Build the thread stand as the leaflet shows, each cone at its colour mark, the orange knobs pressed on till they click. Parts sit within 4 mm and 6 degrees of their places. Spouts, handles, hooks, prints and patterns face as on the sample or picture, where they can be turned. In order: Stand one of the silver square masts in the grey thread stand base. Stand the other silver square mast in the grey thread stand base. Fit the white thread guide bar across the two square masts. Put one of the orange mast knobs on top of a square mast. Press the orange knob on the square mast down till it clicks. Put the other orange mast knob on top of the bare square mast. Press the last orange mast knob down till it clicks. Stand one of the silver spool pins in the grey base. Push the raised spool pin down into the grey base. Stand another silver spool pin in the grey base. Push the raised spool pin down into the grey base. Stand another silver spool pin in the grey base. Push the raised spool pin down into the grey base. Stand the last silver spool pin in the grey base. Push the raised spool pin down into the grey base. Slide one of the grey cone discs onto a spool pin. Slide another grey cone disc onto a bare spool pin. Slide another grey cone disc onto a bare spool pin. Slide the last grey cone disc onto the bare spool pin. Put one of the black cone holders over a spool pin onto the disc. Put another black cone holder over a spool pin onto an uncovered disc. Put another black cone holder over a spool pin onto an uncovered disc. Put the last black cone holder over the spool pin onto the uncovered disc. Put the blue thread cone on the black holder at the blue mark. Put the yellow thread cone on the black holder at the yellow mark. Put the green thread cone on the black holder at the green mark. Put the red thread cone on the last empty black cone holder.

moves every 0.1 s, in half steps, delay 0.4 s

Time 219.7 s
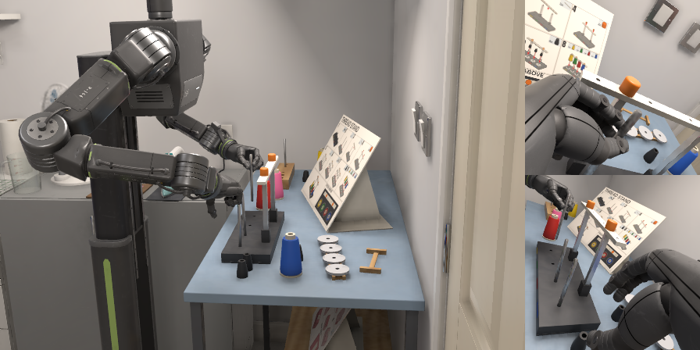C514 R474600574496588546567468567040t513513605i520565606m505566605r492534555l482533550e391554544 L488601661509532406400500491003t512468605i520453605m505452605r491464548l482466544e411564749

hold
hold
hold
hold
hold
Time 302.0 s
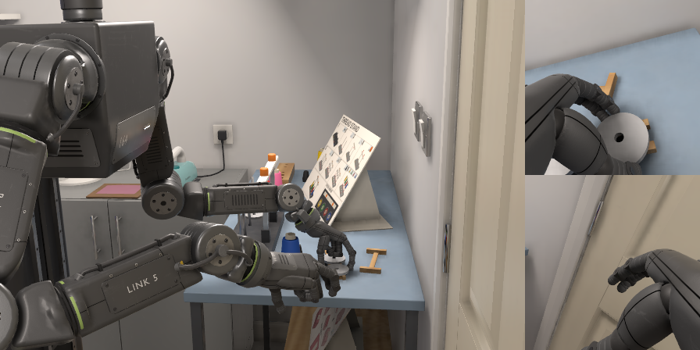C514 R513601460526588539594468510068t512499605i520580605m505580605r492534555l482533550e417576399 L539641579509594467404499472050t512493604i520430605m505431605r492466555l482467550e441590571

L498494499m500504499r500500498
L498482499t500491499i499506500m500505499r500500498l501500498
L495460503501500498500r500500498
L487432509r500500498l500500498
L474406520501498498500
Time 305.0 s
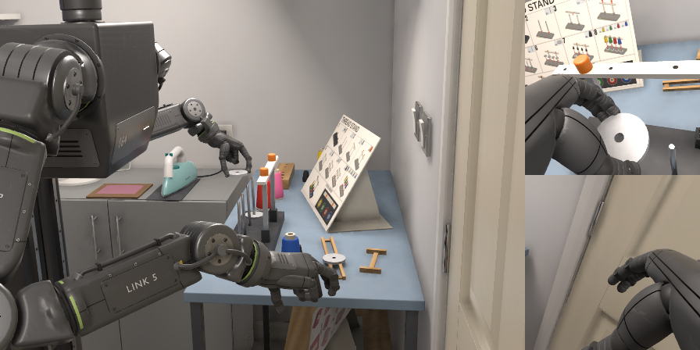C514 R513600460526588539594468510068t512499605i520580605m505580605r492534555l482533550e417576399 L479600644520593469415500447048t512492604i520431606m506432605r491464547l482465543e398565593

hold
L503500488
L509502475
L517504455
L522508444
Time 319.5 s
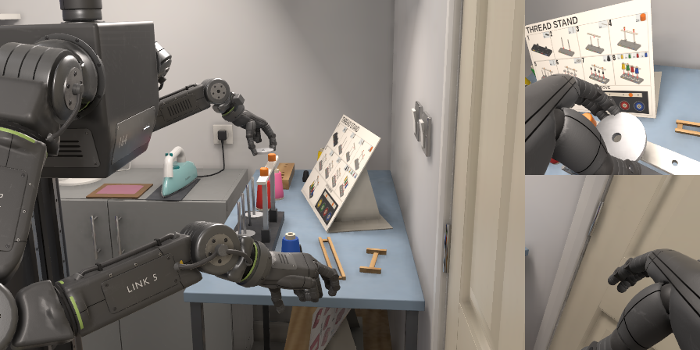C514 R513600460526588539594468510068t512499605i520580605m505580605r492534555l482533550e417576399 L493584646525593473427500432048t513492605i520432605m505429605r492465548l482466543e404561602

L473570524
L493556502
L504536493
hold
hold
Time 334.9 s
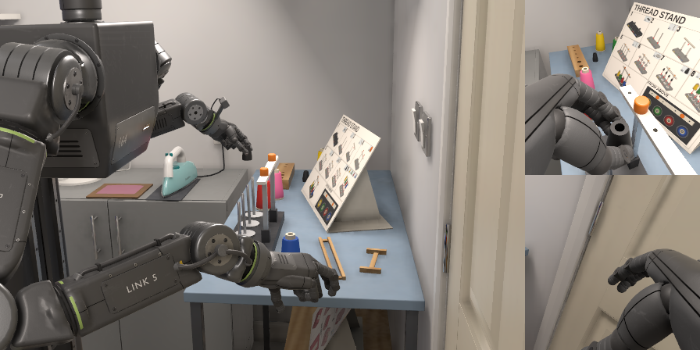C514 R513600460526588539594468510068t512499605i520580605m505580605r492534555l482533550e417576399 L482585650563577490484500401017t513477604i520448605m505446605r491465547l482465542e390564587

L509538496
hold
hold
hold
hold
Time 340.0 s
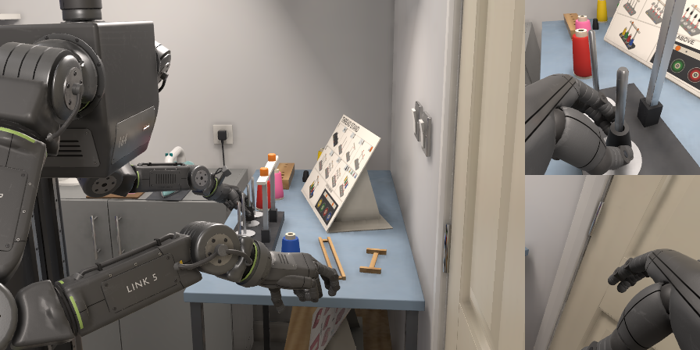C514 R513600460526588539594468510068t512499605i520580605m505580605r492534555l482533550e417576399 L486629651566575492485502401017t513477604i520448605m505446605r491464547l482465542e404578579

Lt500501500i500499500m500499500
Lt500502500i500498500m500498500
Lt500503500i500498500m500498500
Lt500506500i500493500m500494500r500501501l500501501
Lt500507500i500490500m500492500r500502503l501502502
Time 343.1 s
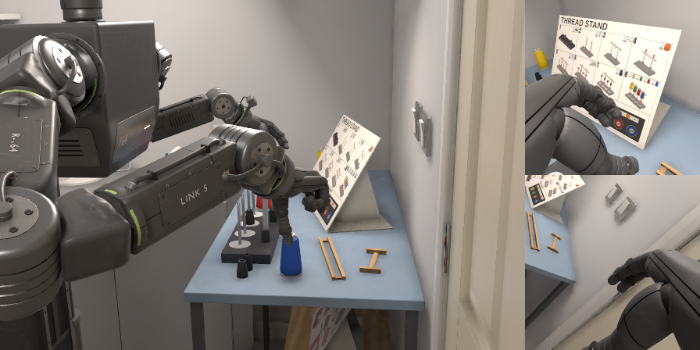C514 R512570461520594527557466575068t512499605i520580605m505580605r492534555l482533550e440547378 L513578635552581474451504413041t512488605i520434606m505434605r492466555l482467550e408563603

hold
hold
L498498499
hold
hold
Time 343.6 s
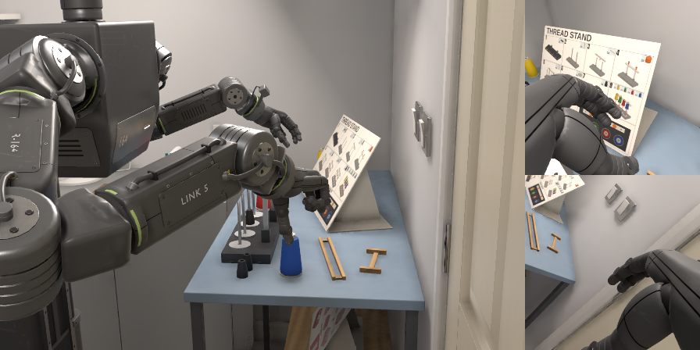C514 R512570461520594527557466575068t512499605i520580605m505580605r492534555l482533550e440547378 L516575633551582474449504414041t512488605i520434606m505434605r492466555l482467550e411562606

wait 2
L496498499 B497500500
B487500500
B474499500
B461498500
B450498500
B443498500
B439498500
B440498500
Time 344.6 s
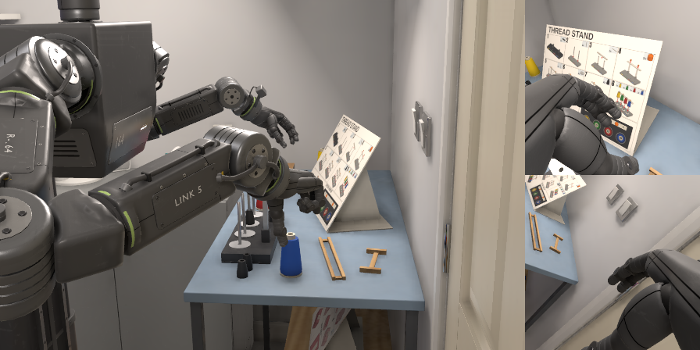C514 R504570462520594527558466575068t512499605i520580605m505580605r492534555l482533550e429546378 L507575634550582474449504414041t512488605i520434606m505434605r492466555l482467550e401562606

B444498500
B451498500
B461499500
B473499500
R507502498500500500500 B487500501
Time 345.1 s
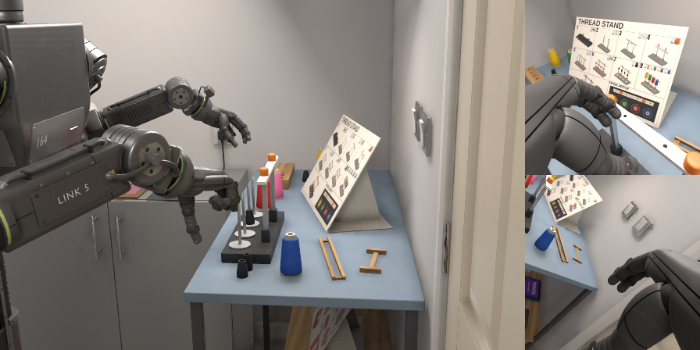C514 R470570464521594527557466575068t512499605i520580605m505580605r492534555l482533550e398547382 L474575637551582474449504414041t512488605i520434606m505434605r492466555l482467550e370562610

B497502501
B501506500
B501511499
B501517500
B500522500
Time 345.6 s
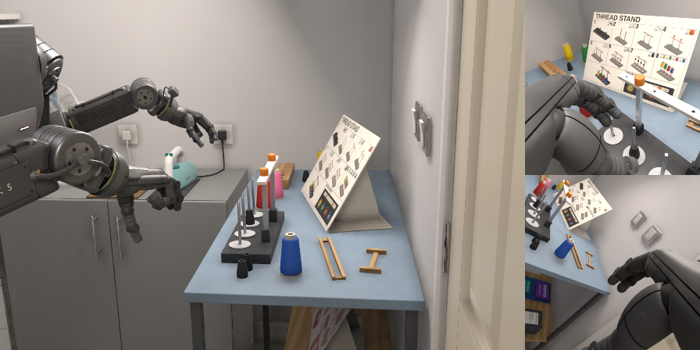C514 R457570466521594527557466575068t512499605i520580605m505580605r492534555l482533550e386547383 L461574638551582474449504414041t512488605i520434606m505434605r492466555l482467550e357562611

B500527500
B500532500
B500537500
B501541499
B501545499
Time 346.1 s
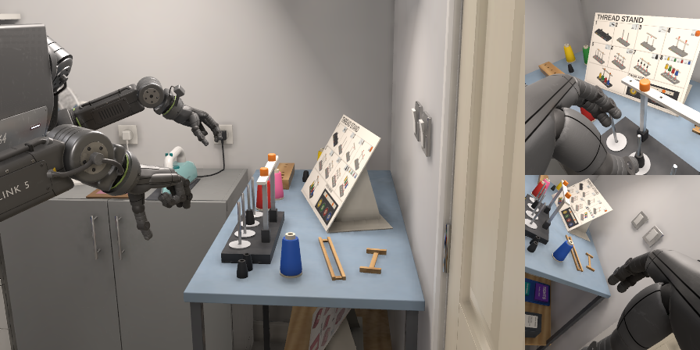C514 R460570473521594527557466575068t512499605i520580605m505580605r492534555l482533550e387547393 L463574646551582474449504414041t512488605i520434606m505434605r492466555l482467550e359562621

B501549500
B501553500
B501556500
B500559500
B500561499
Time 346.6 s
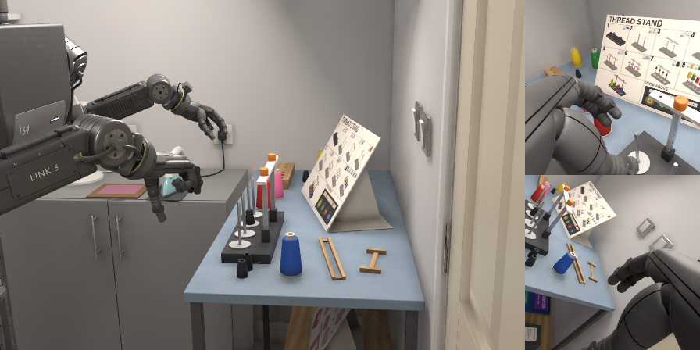C514 R463570498521594527557466574068t512499605i520580605m505580605r492534555l482533550e391547416 L467575670551582474449504414041t512488605i520434606m505434605r492466555l482467550e362562644

B501564499
B501565500
R499500502 B501566500
B501567499
B501568499
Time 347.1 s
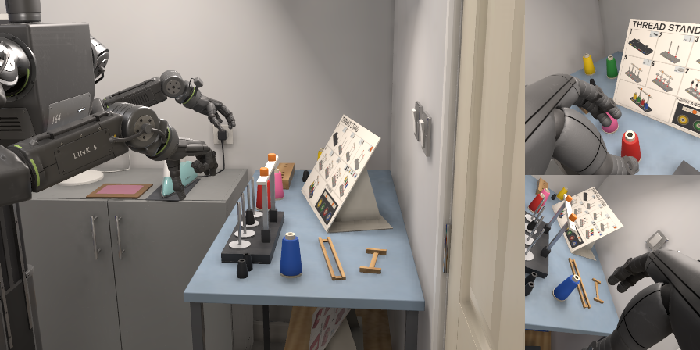C514 R467570527521594527557466574068t512499605i520580605m505580605r492534555l482533550e395547448 L471575699551582474449504414041t512488605i520434606m505434605r492466555l482467550e367562676

B501568500
B501567500
B501566500
B501564499
B501563499
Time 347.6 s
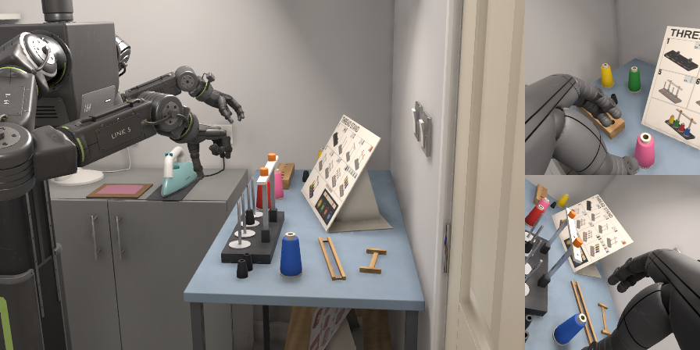C514 R473570566521594527558466574068t512499605i520580605m505580605r492534555l482533550e400547484 L477575739551582473449504414041t512488605i520434606m505434605r492466555l482467550e372562712

B501561500
B501558500
B501555500
B501552499
B501548500
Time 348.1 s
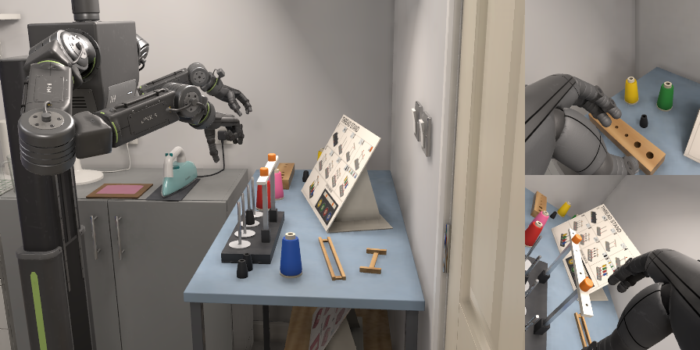C514 R478570598521594527558466574068t512499605i520580605m505580605r492534555l482533550e405547519 L482575770551582473449504414041t512488605i520434606m505434605r492466555l482467550e378562747

B501544500
B500540500
B500535499
B500530500
B501525500
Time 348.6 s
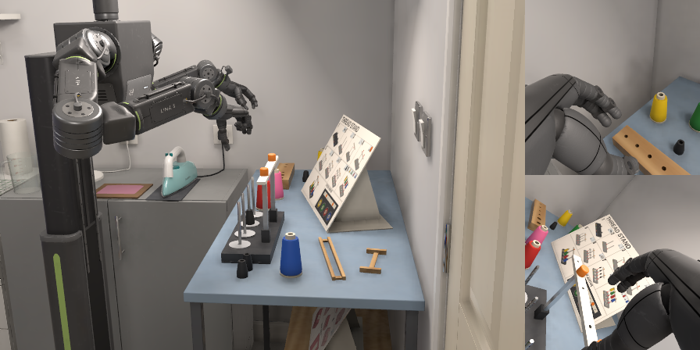C514 R482570626521594527558466574068t512499605i520580605m505580605r492534555l482533550e409547546 L487575798551582473449504414041t512488605i520434606m505434605r492466555l482467550e382562774

B501520500
B500515500
B500510500
B500505500
hold
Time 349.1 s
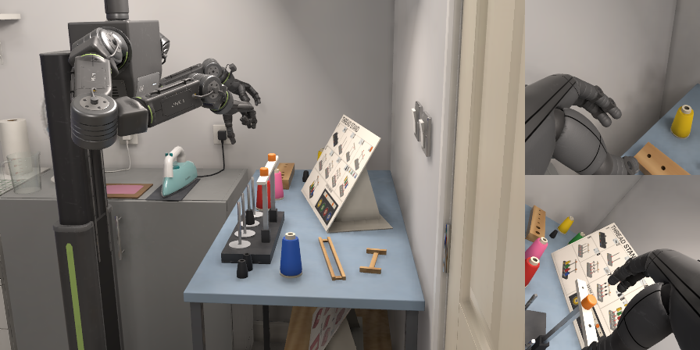C514 R484570644521594527558466574068t512499605i520580605m505580605r492534555l482533550e411547561 L489575816551582473448504414041t512488605i520434606m505434605r492466555l482467550e384562789

hold
hold
hold
hold
L505508497500502500500
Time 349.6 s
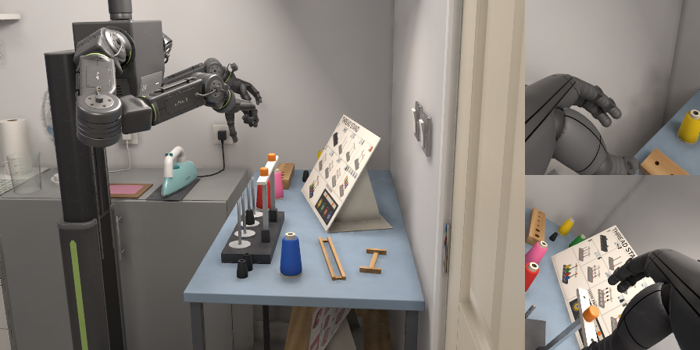C514 R485570646521594527558466574068t512499605i520580605m505580605r492534555l482533550e412547564 L490575818551582473449504414041t512488605i520434606m505434605r492466555l482467550e385562792

L512518493
L527538485501506502500
L542558476501510502500
L558582470501514504500
L569596467501518504500
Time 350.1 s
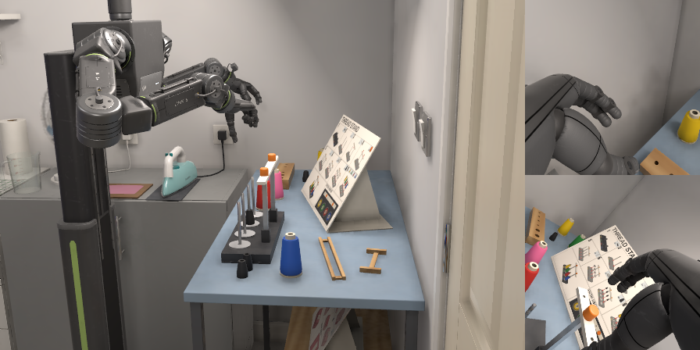C514 R485570646521594527558466574068t512499605i520580605m505580605r492534555l482533550e412547564 L491576818550582473448504415041t512488605i520434606m505434605r492466555l482467550e385562792

L578606466503524505500
L580610464505528505500
L582612465504528507500
L580612464504528507500
L579610462504528507500
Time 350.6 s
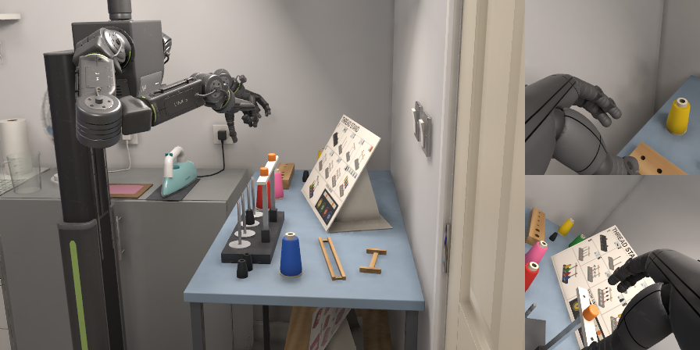C514 R485570646521594527558466574068t512499605i520580605m505580605r492534555l482533550e412547564 L501590813546583469441503419041t512488605i520434606m505434605r492466555l482467550e395565793

L576606457503526505500
L569594453503520505500
L559580452503516503500
L543558458501510502500
L529540469502508501500
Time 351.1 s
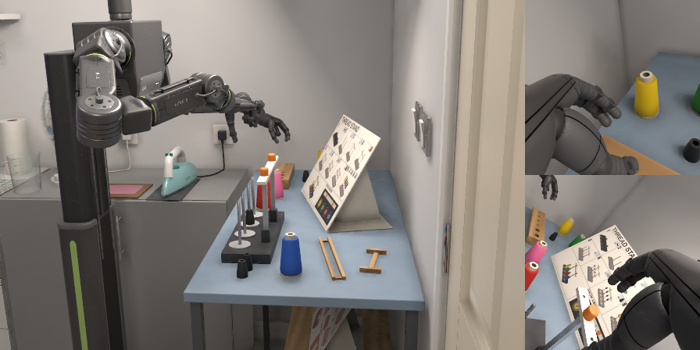C514 R485570646521594527558466574068t512499605i520580605m505580605r492534555l482533550e412547564 L518613805535586463426501433041t512488605i520434606m505434605r492466555l482467550e413568793

hold
L505510491
hold
hold
hold
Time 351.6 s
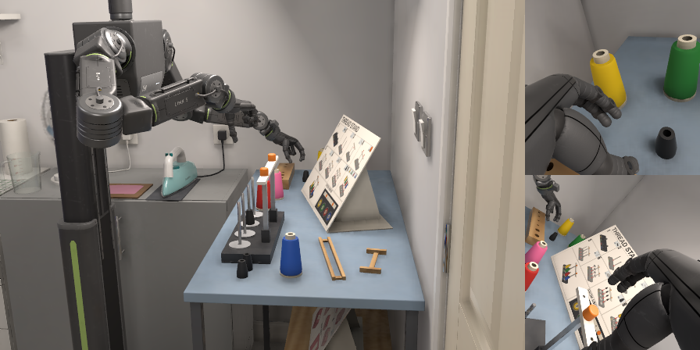C514 R485570646521594527558466574068t512499605i520580605m505580605r492534555l482533550e412547564 L528628797529587461420500441041t512488605i520434606m505434605r492466555l482467550e425571788

L502502492
L508510486
L515520475
L522530467499500502500
L525534461
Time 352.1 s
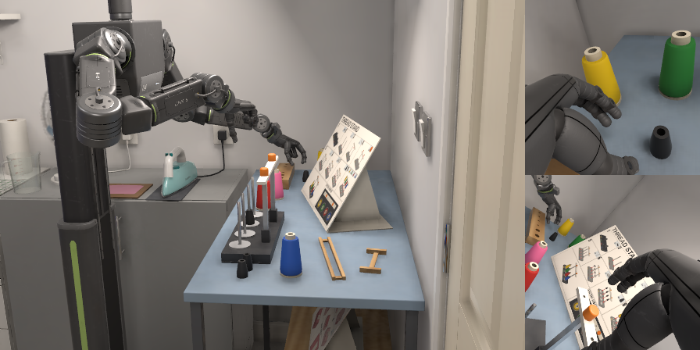C514 R485570646521594527558466574068t512499605i520580605m505580605r492534555l482533550e412547564 L529629796529587461419500441041t512488605i520434606m505434605r492466555l482467550e425572788

L525534463t500497500i500504500m500503500
L521528468t500494500i500506500m500505500
L515522475i500506500m500505500
Lt500495500i500506500m500505500
Lt500496500i500506500m500505500
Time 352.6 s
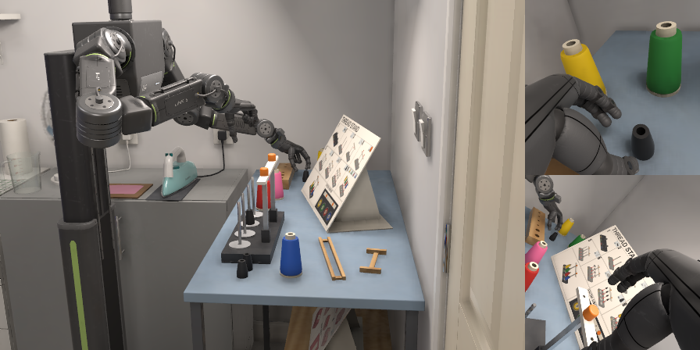C514 R485570646521594527558466574068t512499605i520580605m505580605r492534555l482533550e412547564 L533634790528587461419500441040t512487605i520435606m505434605r492466555l482467550e431575782

Lt500496500i500506500m500505500
Lt500496500i500506500m500505500
Lt500495500i500506500m500505500
Lt500495500i500507500m500505500
Lt500500499i500507500m500505500
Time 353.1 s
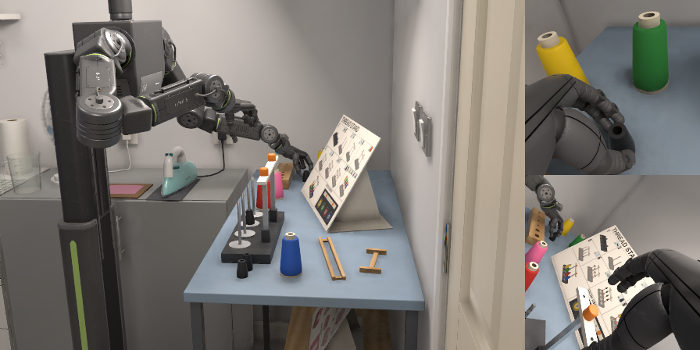C514 R485570646521594527558466574068t512499605i520580605m505580605r492534555l482533550e412547564 L535637787528588461419500441022t513479605i520445606m505443605r492466555l482467550e433576779

Lt500495499i499503499m500502499
L498500499t501489497i499503498m500502498r500500498l500500498
Lt501487497
L498492499t501488497i499505498m500504498r500500498l501500498
L498482499t501490498r500500498l501500498
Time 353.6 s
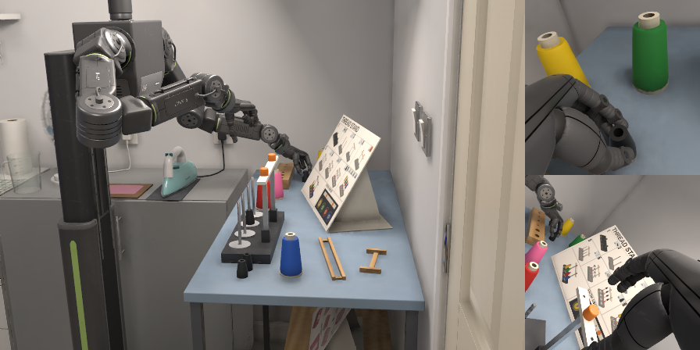C514 R485570646521594527558466574068t512499605i520580605m505580605r492534555l482533550e412547564 L535637787528588461419500441017t512479605i520451606m505448606r492466555l482467550e433576779

L497460497i499507498m500506498r500500498
L494436490501502498500r500500498l500500498
L486418469501506498500
L472412443502512499500r500500498l500500498
L461418417502516501500e451496520
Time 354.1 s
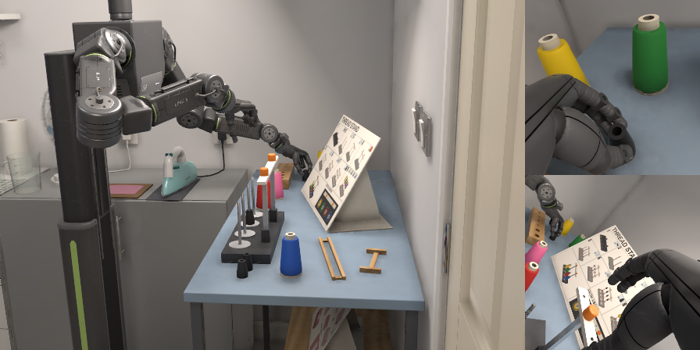C514 R485570646521594527558466574068t512499605i520580605m505580605r492534555l482533550e412547564 L535635787528588461419500441015t512476605i520450606m505447605r492466552l483467547e432576780

L450430395502520501500
L446444381500524500500m500504499r500499498l500499499
L442454372500528500500
L443460368499530502500
L441464368499532502500
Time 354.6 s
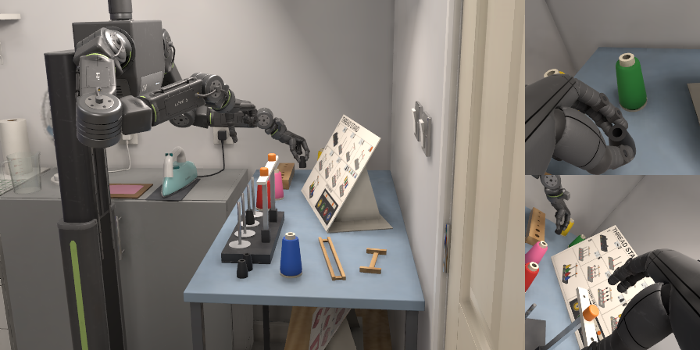C514 R485570646521594527558466574068t512499605i520580605m505580605r492534555l482533550e412547564 L530619775526588460415501447015t512477605i521451606m505447605r492466549l482467545e423576784

L441466368499534502500t502489497r500499499l500499499
L441468368502534501500
L442468366502536501500
L442466366502536501500
L441466368500534500500
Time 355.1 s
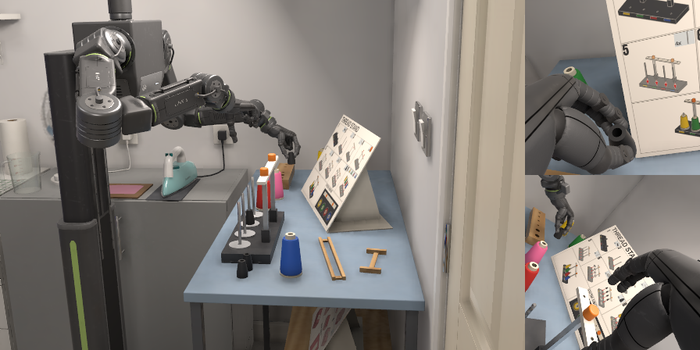C514 R485570646521594527558466574068t512499605i520580605m505580605r492534555l482533550e412547564 L517610746516589457406501467015t512477605i521451606m505447605r492465548l482466543e417577782

L443464368500534500500
L441464368499532502500
L441464369501532502500
L441466368499528502500
L442470366500526500500
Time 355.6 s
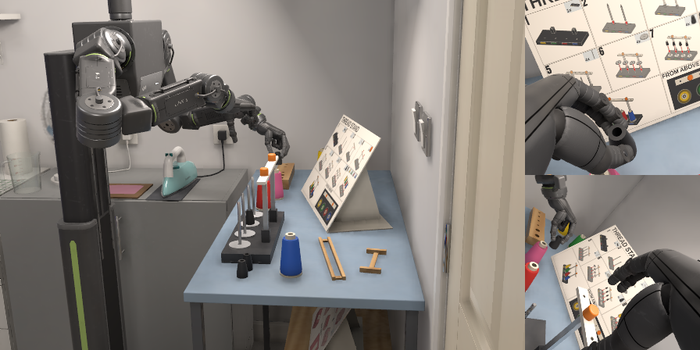C514 R485570646521594527558466574068t512499605i520580605m505580605r492534555l482533550e412547564 L506603719506590456401501490015t513476605i521450606m505447605r492464547l482465543e417581778

L448478372500522500500
L458488383500518500500
L468496404500514500500e525518440
L478500430500510500500
L487502457
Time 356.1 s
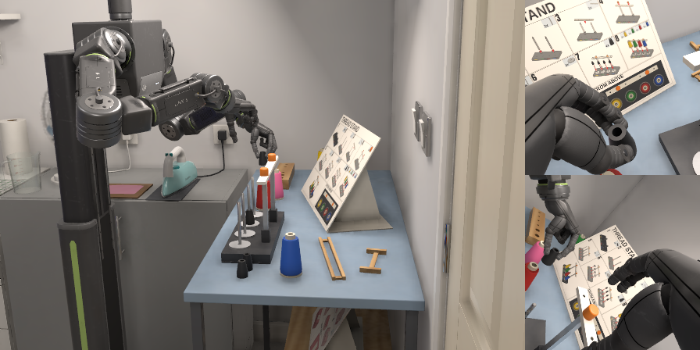C514 R485570646521594527558466574068t512499605i520580605m505580605r492534555l482533550e412547564 L495598695498590457400501507015t513476605i521450606m505447605r492464547l482465543e422586766

L491502479
L496500493
hold
hold
hold
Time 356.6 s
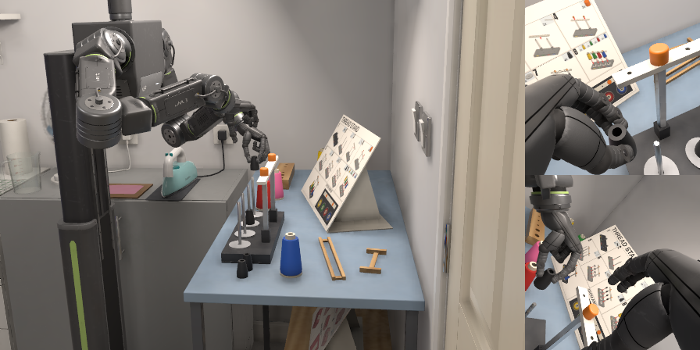C514 R485570646521594527558466574068t512499605i520580605m505580605r492534555l482533550e412547564 L491598681495590457401500513015t513476605i521450606m505447605r492464547l482465543e425589757

hold
hold
L499500504
Lt503490497m500505498
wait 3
L495500495
L494502486
